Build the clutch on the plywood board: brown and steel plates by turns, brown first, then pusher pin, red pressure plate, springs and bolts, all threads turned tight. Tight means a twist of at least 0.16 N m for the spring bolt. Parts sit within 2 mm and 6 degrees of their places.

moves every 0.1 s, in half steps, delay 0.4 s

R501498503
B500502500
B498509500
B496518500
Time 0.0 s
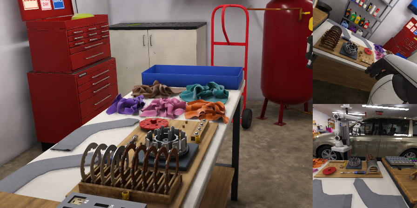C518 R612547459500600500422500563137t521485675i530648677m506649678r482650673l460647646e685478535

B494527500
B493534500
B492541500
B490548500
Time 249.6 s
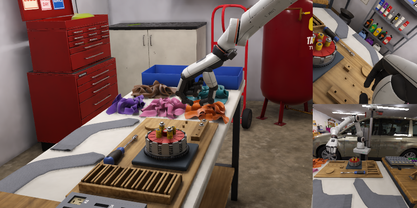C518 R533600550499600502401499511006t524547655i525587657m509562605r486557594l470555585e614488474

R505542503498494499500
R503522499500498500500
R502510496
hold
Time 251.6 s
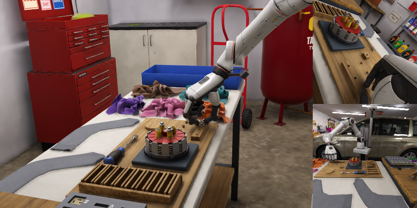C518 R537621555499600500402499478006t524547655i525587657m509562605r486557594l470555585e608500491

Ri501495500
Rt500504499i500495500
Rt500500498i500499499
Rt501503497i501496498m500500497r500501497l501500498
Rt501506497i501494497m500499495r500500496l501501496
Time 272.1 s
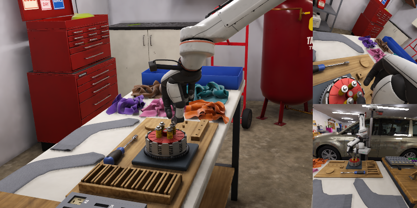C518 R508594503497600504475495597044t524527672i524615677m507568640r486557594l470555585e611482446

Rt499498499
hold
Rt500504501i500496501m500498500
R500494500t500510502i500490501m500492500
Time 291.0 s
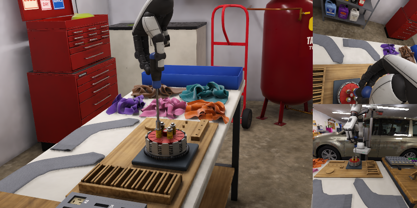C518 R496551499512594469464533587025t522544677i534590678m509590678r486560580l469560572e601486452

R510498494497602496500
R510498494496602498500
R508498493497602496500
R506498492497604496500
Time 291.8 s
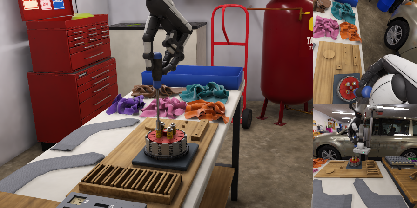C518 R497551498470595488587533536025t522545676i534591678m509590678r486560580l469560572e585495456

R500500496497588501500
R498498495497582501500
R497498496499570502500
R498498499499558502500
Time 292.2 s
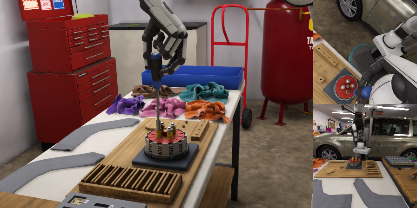C518 R497551498470594513588533465025t522544677i534591678m509590678r486560580l469560572e580501460

R500498500498538504500
R502498501
hold
hold
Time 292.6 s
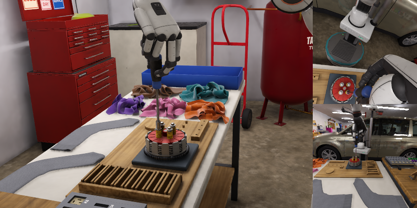C518 R497551497483594528554533422025t522545676i534591678m509590678r486560580l469560572e579502463

hold
hold
hold
R502498501
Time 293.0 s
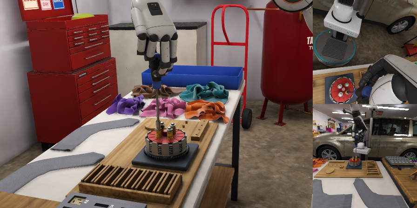C518 R497551497485594529544533417025t522545676i534591678m509590678r486560580l469560572e580502463

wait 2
R503498504t501516496m499490496
R503498504502496501500t501507498i499496499m500495498
R503498504502478501500t500499500i500501500m500501500
R505498503500458500500
R505498503500438500500t500499500i500502500m500502500
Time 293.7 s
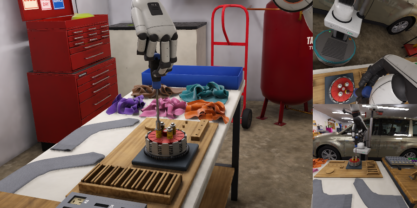C518 R497551497485595529545533417025t522545676i534591678m509590678r486560580l469560572e580502463

R505498503502426501500t500498500i500502500m500503500
R506498505500418500500t500496500i500504500m500504500
R508498506501412498500m500504500
R505500507501404498500t500497500r500499502l500499502
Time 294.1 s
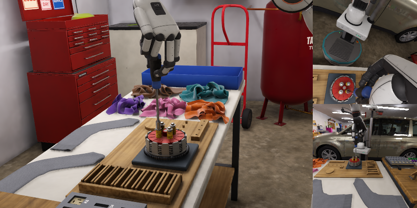C518 R497551498478594524562533429028t522542677i534592678m509591678r486560580l469560572e579502463

R504500506503400499500i500499500m500501500r501496504l499499502
R503498508503398499500m500499500r501498508l500497507
R501496507503396499500l500499504
R499496506503398499500r500500504l502498507
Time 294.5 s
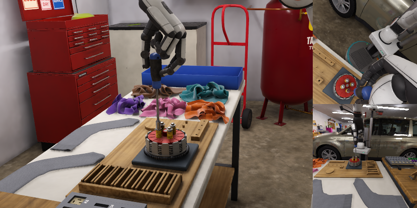C518 R497551498467594502594533490037t522538677i534596678m509596678r486560580l469559573e582499459

R497498505502398501500r499500503l502499506
R498498504502398501500r499500503l502498504
R496496503501398503500r500500503l500500502
R495496502501398503500r500500503l500500501
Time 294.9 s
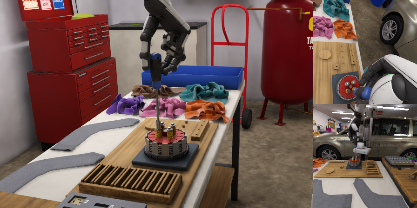C518 R497551499473594481579533552036t522538677i534595678m509595678r487558588l468557578e587494456

R496496500503398504500r500500503l500500501
R496496498502398505500
R497496496500402504500
R497496496500404504500
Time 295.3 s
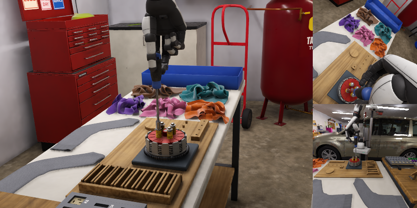C518 R496551498496594466518534592036t522538677i534595678m509595678r486557591l470555584e595489453

R497498496500408504500
R498496495500410504500
R499496493498412504500
R501498494499414502500
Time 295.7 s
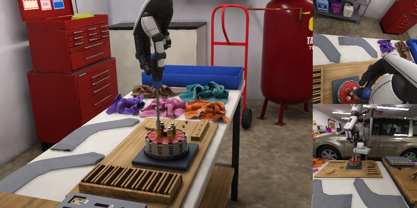C518 R496551498523594474442534574036t522538677i534595678m509595678r486557594l470555584e601486454

R503500495499414502500
R503498493498416504500
R505498494496416503500
R505498494497414501500
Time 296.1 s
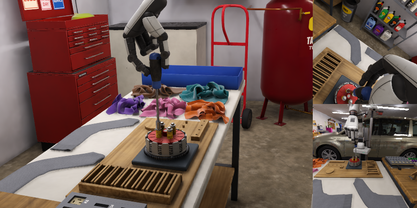C518 R496551498534594494408534521036t522538677i534595678m509595678r486557594l470555584e599487456

R505498494498414499500
R507498495498416499500
R507498495498416499500
R508500497497418496500
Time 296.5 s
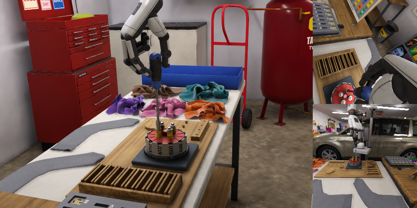C518 R496551498531594513412533468036t522538677i534595678m509595678r486557594l470555584e597489458

R508500497497422496500
R508500497499424497500
R508498497499430497500
R508500497499440497500
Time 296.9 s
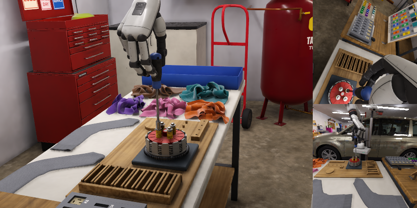C518 R496551498516594530449534421036t522538677i534595678m509595678r486557594l470555584e591493462

R506500501500462496500
R504500500500486496500
hold
hold
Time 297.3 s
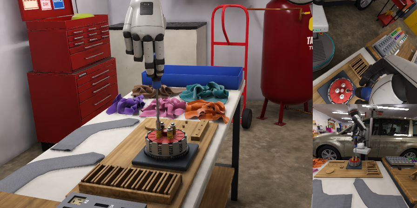C518 R496551498496594534505534406036t522538677i534595678m509595678r486557594l470555584e584499463

hold
hold
hold
R504498500
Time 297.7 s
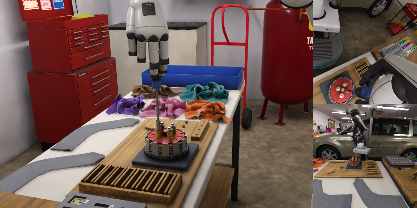C518 R496551498495594533511534407036t522538677i534595678m509595678r486557594l470555584e582500464

hold
R504498500
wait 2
Rt500504500i500497500m500496500
R503498499t500506500i500495500m500494500
Ri500495500m500494500
Rt499500500i500495500m500499500
Ri500495500m500500499
Ri500495500
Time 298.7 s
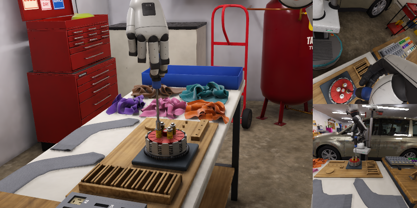C518 R497551498496594533511534406035t522538677i534594678m509594678r486557594l470555584e582500464

Rt501507498i499499499m500496498
Rt501515496i499497498m500493498r500500496l501501497
Rt501514497l501501496
Rt501513497i499494498m500493498r500500496
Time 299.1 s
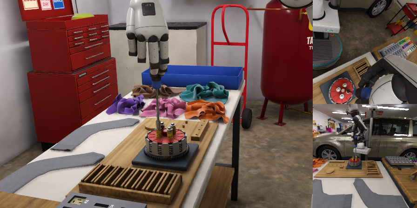C518 R497551497496594533511534406029t521540677i534588678m509591679r486557594l470555584e582500464

R504498500500504500500t501513497m499492498r500500496l501501496
R502498501500524500500r500500496
R500498500502546501500r500501496l501501497
R497498501502562501500t501514496m500492497r500501496l500501497
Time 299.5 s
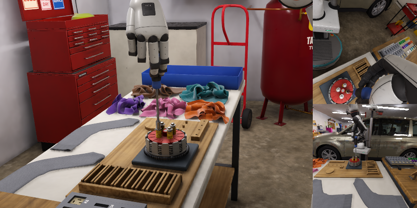C518 R497551497496594533511533406026t522542676i534588678m509591678r486557591l470556582e582500464

R496498503502574501500t501516496i499493498m500491497r500501496l500501497
R496498505501580503500t501519495i499491498m500489496r499501496l500501497
R497498505501580503500r499501497l500501497
R499498506501582503500r499502498
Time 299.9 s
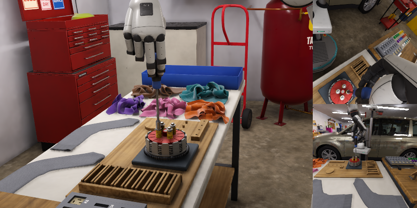C518 R497551497505594533489533406026t522542676i534588678m508590678r486558585l470557577e584498464

R499498506503584504500r500502498l500501499
R501498507504586502500
R501498507504586502500
R501498507504586502500
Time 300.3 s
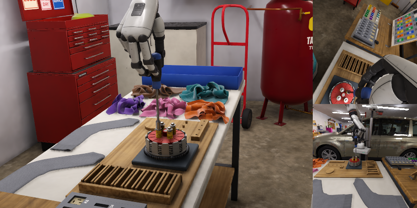C518 R496551497521594526443534425025t522542677i534587678m509590678r486559581l469559574e589495463

R503498508504586502500
R505498507502584501500
R506498505503584499500
R506498505503588499500
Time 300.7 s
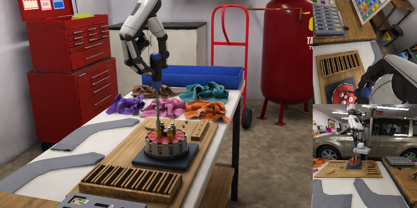C518 R496551498533594506407534483025t522542677i534587678m509590678r486560580l469560572e597489458

R506498505503588499500
R509498504501590498500
R509498504501594498500
R510498503501598498500
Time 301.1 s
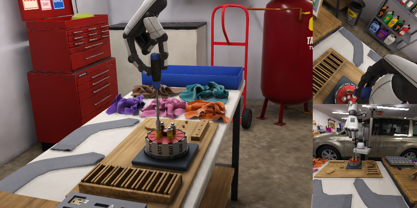C518 R496551498531594487413533536025t522542677i534587678m509590678r486560580l469560572e601487455

R511498501500602496500
R512500499500602496500
R511500496499602497500
R512498495497602496500
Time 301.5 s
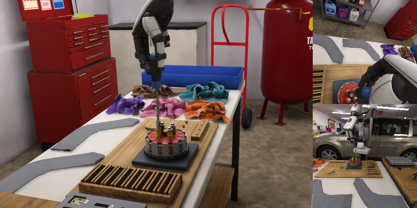C518 R496551499515595471455533583025t522543677i534587678m509590678r486560580l469560572e602486453

R510500494497602496500
R508500493496602498500
R508500493496602498500
R506500492496602498500
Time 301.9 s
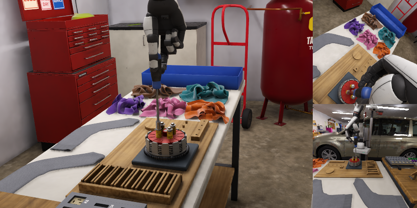C518 R497551499486595470536533587025t522543677i534587678m509590678r486560580l469560572e595489453

R504500491496604498500
R503500490497602501500
R500500491497602501500
R500500491497596501500
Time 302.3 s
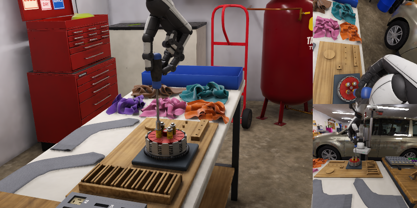C518 R497551498469594489587533536025t522543677i534587678m509590678r486560580l469560572e586495456

R498500495497588501500
R498498495498580504500
R497498496498570504500
R498498499498558504500
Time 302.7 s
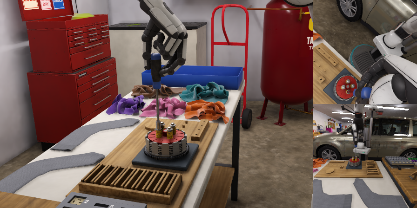C518 R497551498470595514588533465025t522543677i534587678m509590678r486560580l469560572e580501460

R499498502498538504500
R502498501
hold
hold
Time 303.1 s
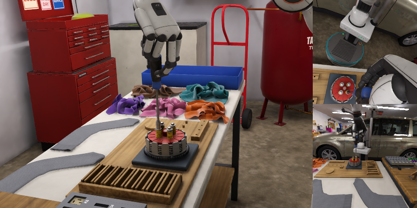C518 R497551497482594528554533423025t522543677i534587678m509590678r486560580l469560572e579502463

R501498503t500512497i499495498m500492497
R501498503502496501500t500503499i500499499m500498499
R503498504502478501500t500499500i500501500m500501500
R505498503502458501500t500499500i500501500m500502500
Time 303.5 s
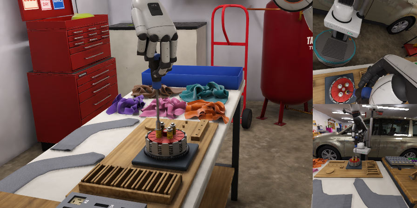C518 R497551497485594529544533417025t522543677i534587678m509590678r486560580l469560572e580501463

R507498503500440500500t500499500i500502500m500503500
R507498503500426500500t500498500i500503500m500503500
R506500505500418500500t500496500i500506500m500504500r500499502l500499502
R505500507503410499500t500497500m500502500r500496505l501497507
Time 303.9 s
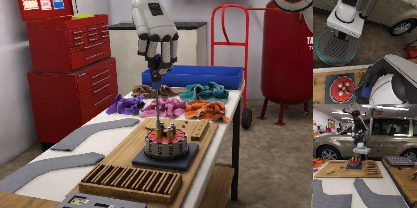C518 R497551498481594527554533423028t521541677i534588678m509591678r486560580l469560572e580501463

R505500507503404499500t500499500r500498508l500498505
R504498506501398498500r500499505l501498507
R503498508503398499500r500500503l501499506
R501498507503396499500r500500503l501498504
